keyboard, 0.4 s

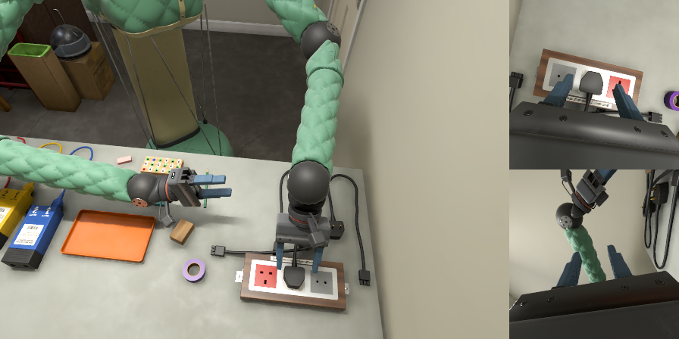R -62 630 407, 98 -21 -7, 21 98 -1, 46. L 111 696 239, -4 86 -51, -99 2 10, 70. Camera 802, 2 81 59, 100 -2 0

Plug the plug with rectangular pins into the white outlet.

R> r1 L> a1 r40
